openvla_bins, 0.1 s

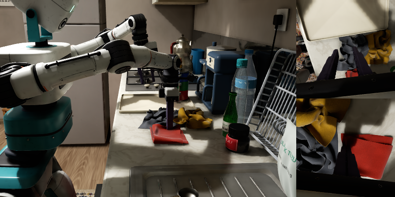R 87 113 1099, 0 98 22, 6 22 -97, 2. L -2 -84 1227, 17 94 30, 98 -18 0, 39. Base. Camera 446, 0 -96 -29

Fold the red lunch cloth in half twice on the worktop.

128 128 127 128 128 128 0 128 128 128 128 128 128 79 128 128 128
